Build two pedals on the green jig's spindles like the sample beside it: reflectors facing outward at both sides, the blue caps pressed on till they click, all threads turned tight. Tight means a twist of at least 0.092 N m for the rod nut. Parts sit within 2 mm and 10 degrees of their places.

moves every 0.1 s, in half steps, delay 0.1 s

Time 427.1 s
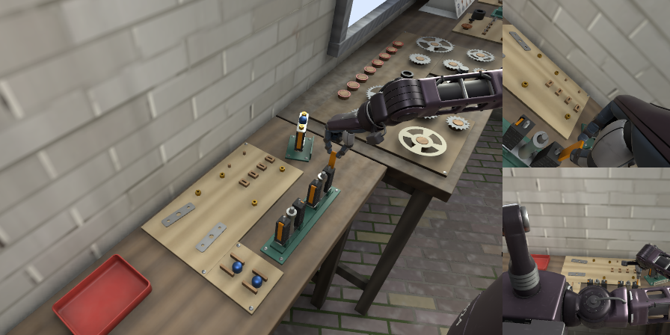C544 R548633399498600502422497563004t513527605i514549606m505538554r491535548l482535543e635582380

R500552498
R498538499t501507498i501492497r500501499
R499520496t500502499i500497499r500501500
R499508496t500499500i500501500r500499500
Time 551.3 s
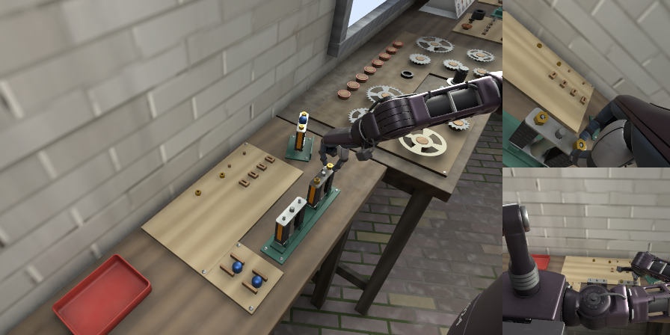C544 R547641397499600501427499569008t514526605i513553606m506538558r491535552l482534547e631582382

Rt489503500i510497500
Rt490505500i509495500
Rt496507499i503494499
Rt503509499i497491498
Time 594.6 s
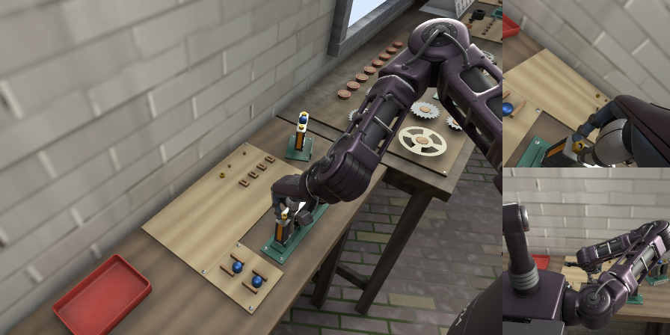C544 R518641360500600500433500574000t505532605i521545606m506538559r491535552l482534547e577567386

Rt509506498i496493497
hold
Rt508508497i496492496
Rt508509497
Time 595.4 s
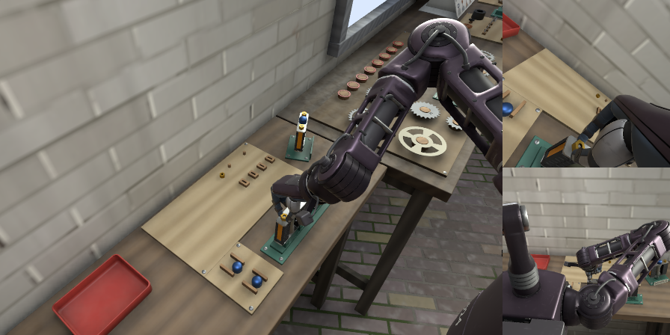C544 R518641360500600500433500574003t513528605i513549606m506538559r491535552l482534547e577567386

Rt502496500i500504500
Rt501495500i499504500
Rt497497500i502503500
R501500498t492500500i507500500
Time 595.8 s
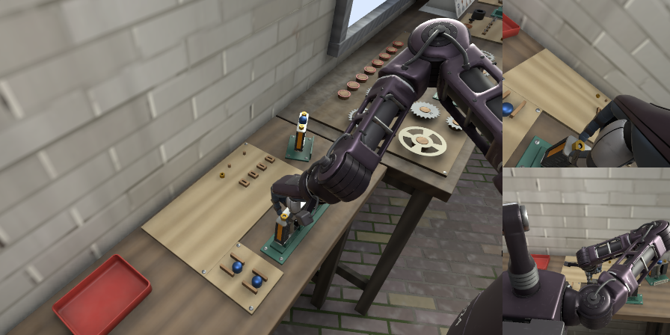C544 R517641360500600500433500574009t513523605i513552606m506538559r491535552l482534547e577567386

Rt489504500i510497500
Rt491505500i509495500
Rt497507499i503494499
Rt504509499i497491498
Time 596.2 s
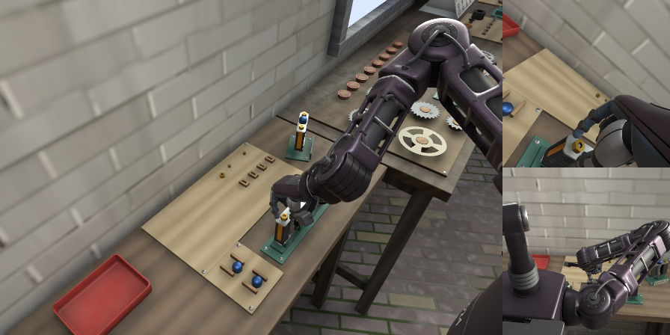C544 R518641360500600500433500574004t503527605i524549606m506538559r491535552l482534547e577567386

Rt508511498i494489497
Rt509506499
Ri497492498
Rt508506499i497492497
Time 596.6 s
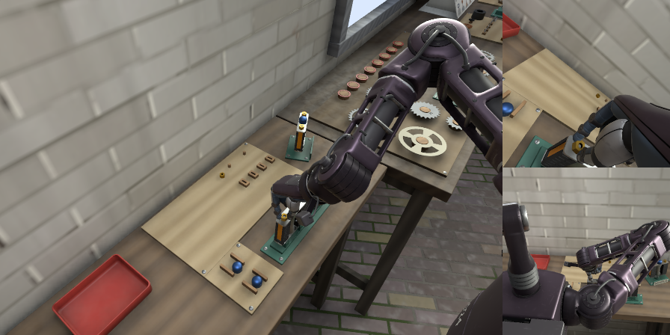C544 R518641360500600500433500574000t506531605i520546606m506538559r491535552l482534547e577567386

Rt508507498
Ri496492496
Rt508509497
Rt508510497i497491496
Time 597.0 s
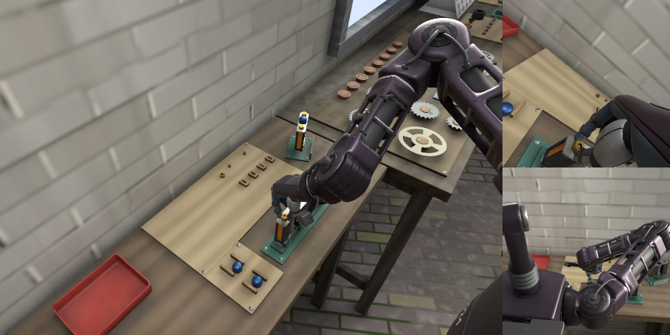C544 R518641360500600500433500574001t508529605i517547606m506538559r491535552l482534547e577567386

hold
Rt506511497
Rt503500500i499500500
Rt502497499i499503500
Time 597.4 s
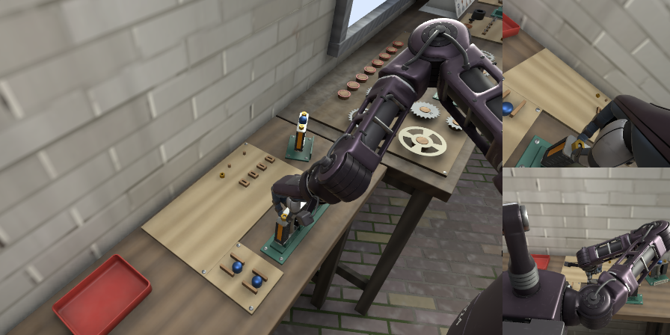C544 R518641360500600500433500574003t512528605i514549606m506538559r491535552l482534547e577567386

Rt502495500i499504500
Rt499496500i501503500
R500500498t494498500i505501500
Rt490502500i509498500
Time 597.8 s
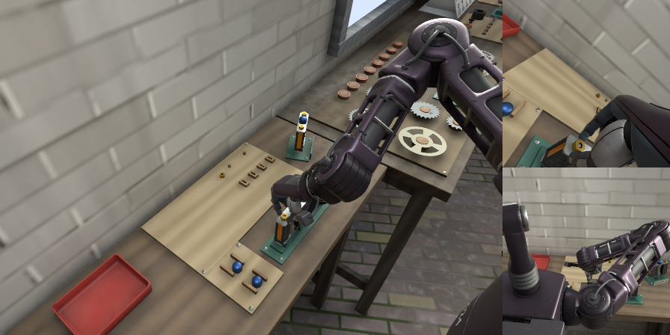C544 R518641360500600500433500574009t513523605i514553606m506538559r491535552l482534547e577567386

Rt489505500i509495500
Rt494506500i505494500
Rt501508499i499492498
Rt507511498i495489497
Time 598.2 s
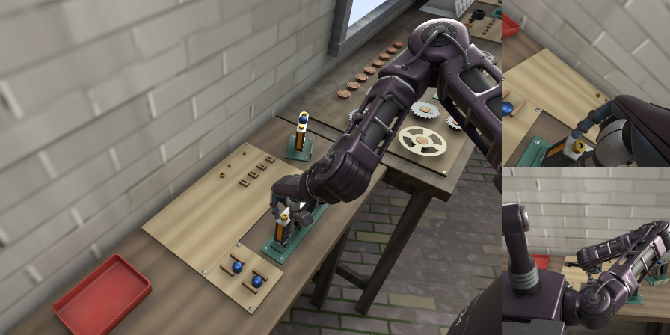C544 R518641360500600500433500574002t502528605i523548607m506538559r491535552l482534547e577567386

Rt509510498i495489497
Rt509506499i496493498
hold
Rt509506499i497493497
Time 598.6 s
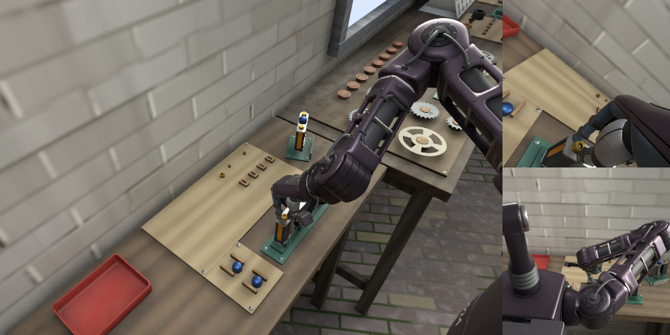C544 R518641360500600500433500574000t505530605i520545606m506538559r491535552l482534547e577567386

Rt509508498i497493497
Rt509509497i497493497
Rt509510497i497493497
Ri498493497
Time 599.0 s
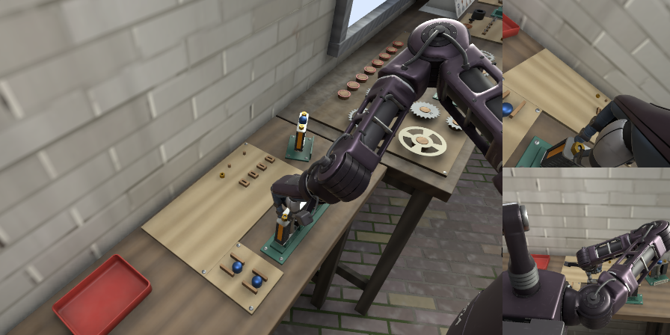C544 R517641360500600500433500574002t508527605i517545606m506538559r491535552l482534547e577567386

Rt508513497i499492497
Rt507513496
Rt504500499i498505500
Rt503498499i498508500
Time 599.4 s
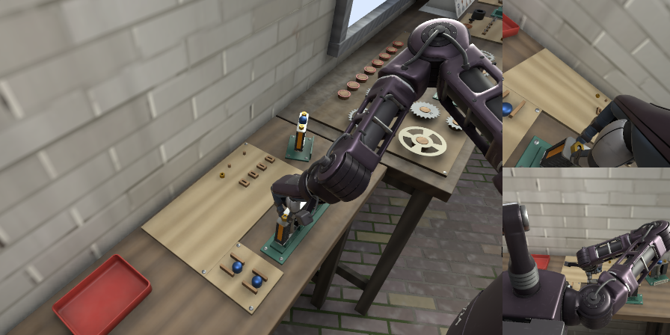C544 R517641360500600500433500574004t512525606i514546606m506538559r491535552l482534547e577567386

Rt502498499i499507500
Rt496499500i503505500
Rt491501500i507502499
Rt489504500i510499499
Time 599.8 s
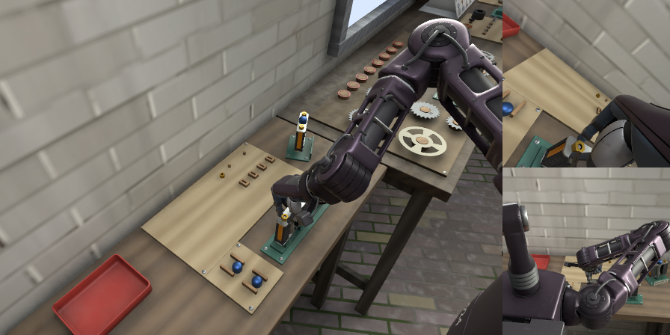C544 R518641360500600500433500574008t512523605i515550607m506538559r491535552l482534547e577567386

Rt493506500i508497499
Rt499507500i503495499
Rt505510499i497491498
Rt508511499i494489497
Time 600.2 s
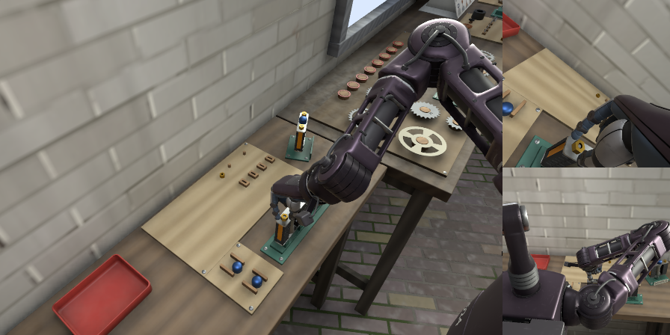C544 R518641360500600500433500574000t504530605i523546606m506538559r491535552l482534547e577567386

Rt509507499i495492498
hold
Rt509506498i497492497
Ri497492497
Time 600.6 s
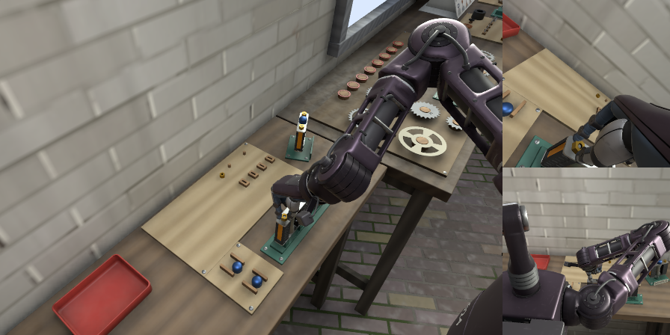C544 R518641360500600500433500574000t507530605i520546607m506538559r491535552l482534547e577567386

Rt508508497i496492496
Rt508509497
Rt507510497i497491496
Rt507511497
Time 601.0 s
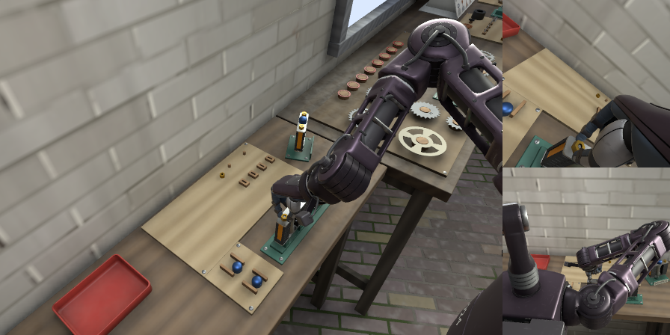C544 R518641360500600500433500574003t511528605i516548606m506538559r491535552l482534547e577567386

hold
Rt502500500i499501500
Rt501497499i499504500
Rt500496499i499504500
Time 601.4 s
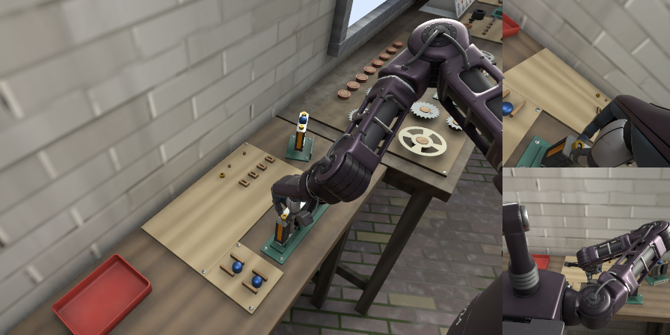C544 R518641360500600500433500574004t514527605i513550606m506538559r491535552l482534547e577567386

Rt498497500i502503500
Rt493499500i506501500
Rt490503500i510497500
Rt490505500i509495500
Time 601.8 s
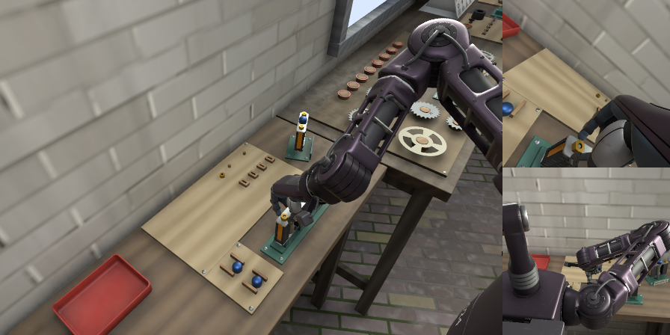C544 R518641360500600500433500574009t510524605i517552606m506538559r491535552l482534547e577567386

Rt495506500i504494500
Rt502508499i498492498
Rt508511499i495489497
Rt510507499
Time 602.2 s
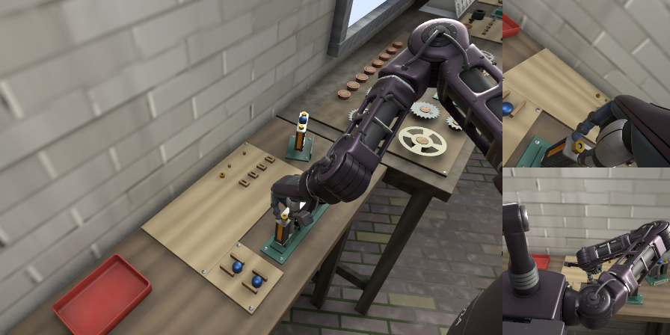C544 R518641360500600500433500574000t504531605i522545606m506538559r491535552l482534547e577567386

Ri496493498
hold
Rt508507498i496492497
Rt508508498
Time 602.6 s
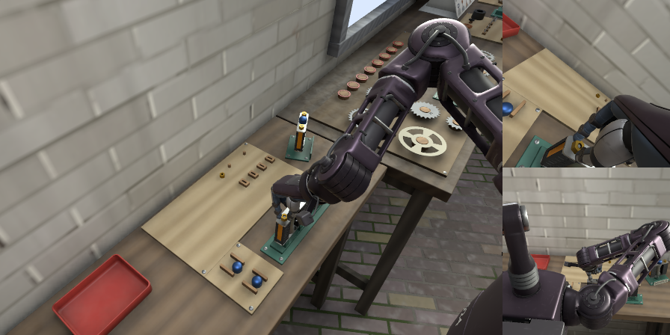C544 R518641360500600500433500574000t507530605i520547607m506538559r491535552l482534547e577567386

Rt508508497i497491496
Rt508509497i497491496
Ri497490496
Rt507511497
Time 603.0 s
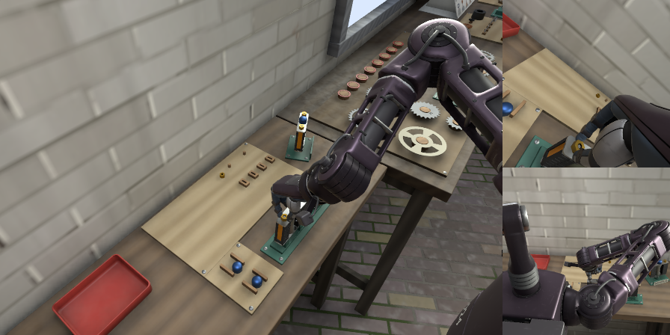C544 R518641360500600500433500574002t510528605i515548606m506538559r491535552l482534547e577567386

Rt503500500i499500500
Rt502498500i500503500
Rt502496500i500505500
Rt500497500
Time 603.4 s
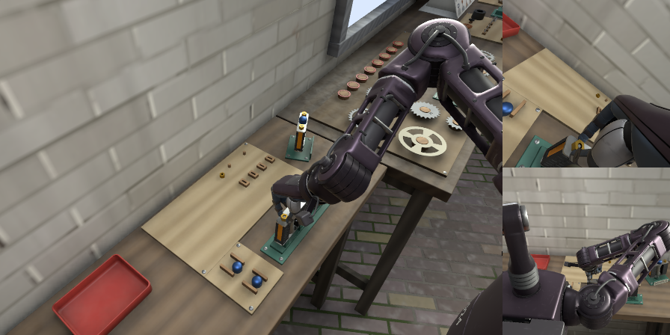C544 R518641360500600500433500574006t513526605i513550606m506538559r491535552l482534547e577567386

Rt495498500i504502500
Rt490502500i508498500
Rt489504500i510495500
Rt493506499i506494499
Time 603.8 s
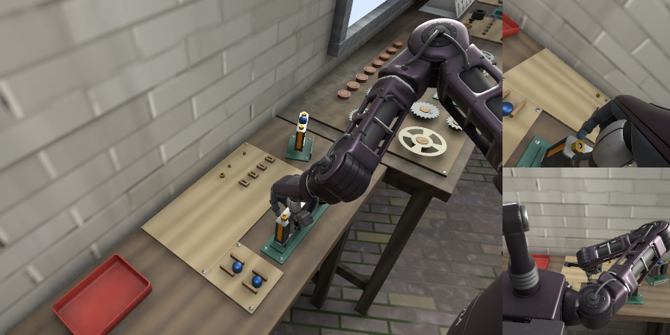C544 R518641360500600500433500574008t507524606i519552606m506538559r491535552l482534547e577567386

Rt500508499i501493499
Rt506510499i496490498
Rt509510498i495489497
Rt509506499i496492497
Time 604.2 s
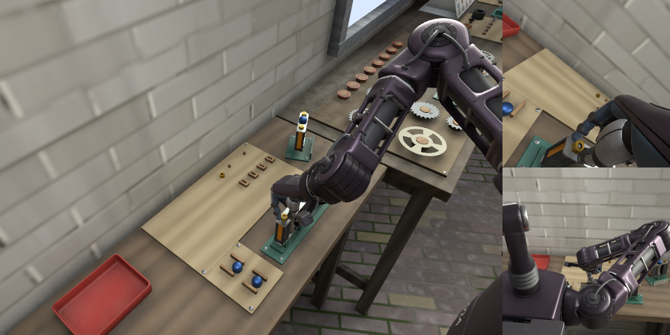C544 R518641360500600500433500574000t505532605i521545606m506538559r491535552l482534547e577567386

hold
Rt509506499i496493497
Rt509507498
Ri496492497
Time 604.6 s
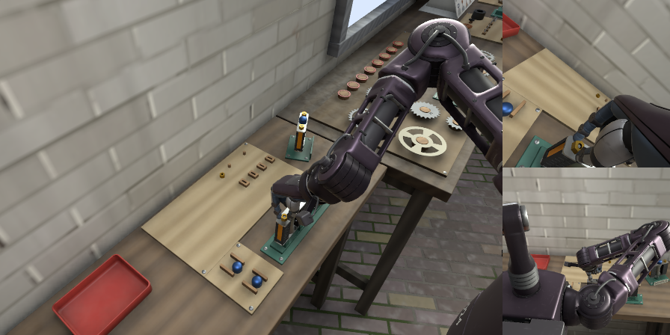C544 R518641360500600500433500574000t507530605i519546606m506538559r491535552l482534547e577567386

hold
Rt508510497i497491497
hold
hold
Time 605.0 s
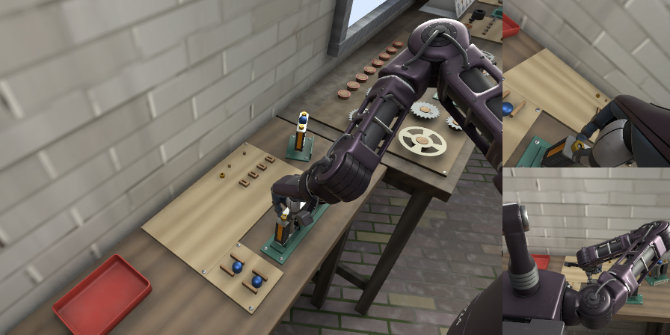C544 R518641360500600500433500574003t511528605i515548607m506538559r491535552l482534547e577567386

Rt503499500i499501500
Rt502496499i499504499
Rt501496499
Rt497497500i503503500
